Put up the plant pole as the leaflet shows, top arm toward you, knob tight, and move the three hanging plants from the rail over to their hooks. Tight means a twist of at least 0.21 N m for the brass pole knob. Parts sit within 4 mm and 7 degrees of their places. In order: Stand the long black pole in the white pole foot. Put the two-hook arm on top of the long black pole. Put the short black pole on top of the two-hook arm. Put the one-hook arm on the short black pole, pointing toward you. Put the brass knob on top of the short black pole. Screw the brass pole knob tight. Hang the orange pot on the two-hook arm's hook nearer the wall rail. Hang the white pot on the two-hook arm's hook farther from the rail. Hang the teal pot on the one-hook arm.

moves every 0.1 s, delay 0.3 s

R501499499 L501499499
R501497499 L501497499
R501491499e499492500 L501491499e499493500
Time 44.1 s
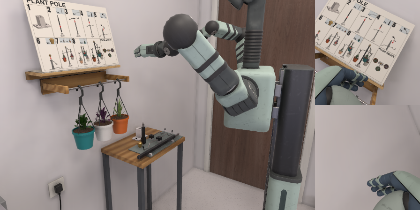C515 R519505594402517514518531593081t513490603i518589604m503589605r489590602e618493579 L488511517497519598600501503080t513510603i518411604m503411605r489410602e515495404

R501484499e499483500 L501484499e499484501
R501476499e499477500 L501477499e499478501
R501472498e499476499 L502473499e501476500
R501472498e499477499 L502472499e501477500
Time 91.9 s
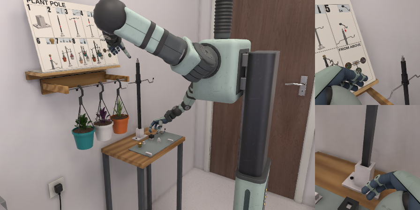C515 R492642600461575447420500559039t513514604i520565605m505565605r492534555e564552588 L459514523539572558564524427080t513510603i518411604m503411605r489410602e471485407

R498504495t500504500i500495500m500495500
Rt500504500i500495500m500495500
R500499499t500504500i500495500m500495500
Rt500504500i500499500m500501500
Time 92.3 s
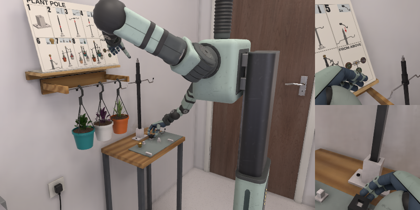C515 R489646597461575447420500559029t513518604i520560605m505559605r492534555e562557585 L459514523539572558564524427080t513510603i518411604m503411605r489410602e471485407

Rt500504500m500501500
Rt500503499i500497499m500497499
Rt500508498i499493498m500494498r500500498
Rt501512496i499490497m500491497
Rt501513497i499491498r500500497
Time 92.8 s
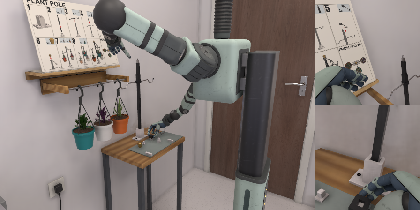C515 R489646597461575447420500560023t513522604i520558605m505558605r492534555e562557585 L459514523539572558564524427080t513510603i518411604m503411605r489410602e471485407

Rt501513496
R502497499r500500498
R502486500r500500498
R501474500r500500498
R501461499
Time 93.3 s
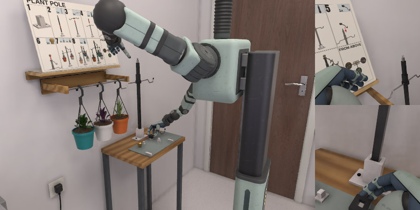C515 R489646597461575447420500560021t513522604i520556605m505556605r492534552e562556585 L459514523539572558564524427080t513510603i518411604m503411605r489410602e471485407

R501453499500501500500r500500498e511453524
R501447500500503500500e516451522
R501445499500505500500e518450517
R502444497500509500500r500501498
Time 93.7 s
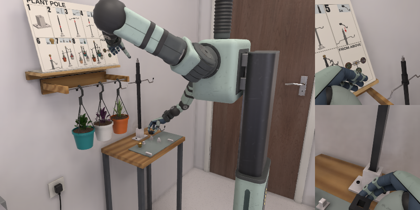C515 R489634597461575447420500560021t513522604i520556605m506556605r492534550e564540594 L459514523539572558564524427080t513510603i518411604m503411605r489410602e471485407

R503444496500512500500
R503445495500515500500
R503446495500517500500
R503446495500518500500t502513497r500501499
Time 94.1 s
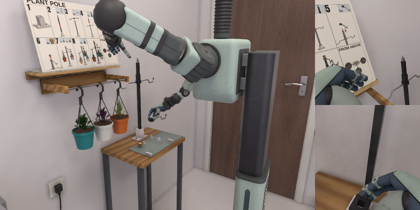C515 R490612597455575452427500568021t513522604i520556605m506556605r492534548e574520600 L459514523539572558564524427080t513510603i518411604m503411605r489410602e471484407

R503447495500519500500
R503447495500519500500
R502447495500518500500e508473495
R502447495500518500500
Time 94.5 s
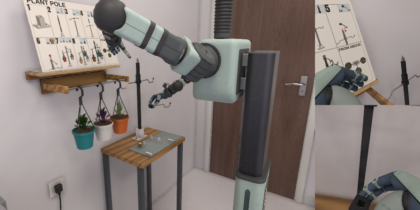C515 R490590596444575464446500584021t513522604i520556605m506556605r492535547e585507600 L459514523539572558564524427080t513510603i518411604m503411605r489410602e471484407

R502447496500519500500
R501447496500519500500
R501447496500519500500
R500448496500520500500
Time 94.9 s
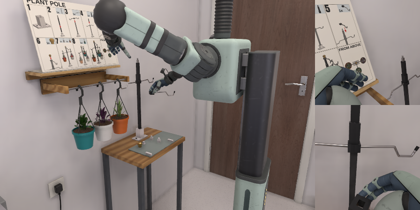C515 R491568595436575480469500595021t513522604i520556605m506556605r492536546e585494597 L459514523539572558564524427080t513510603i518411604m503411605r489410602e471484407

R500449497500520499500
R497453498500520499500
R495457500500520499500
R492462501500520499500e474468458
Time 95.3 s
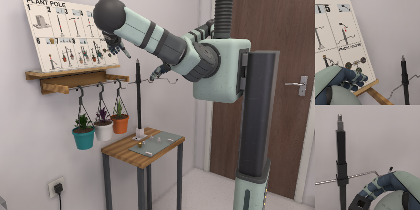C515 R492546594433574497495499600021t513522604i520556605m506556605r492536546e575474586 L459514523539572558564524427080t513510603i518411604m503411605r489410602e471484407

R490465503499519499500e474470452
R488468504499519499500e473475451
R486471505500519499500e470484453
R484474507500519499500e465492455
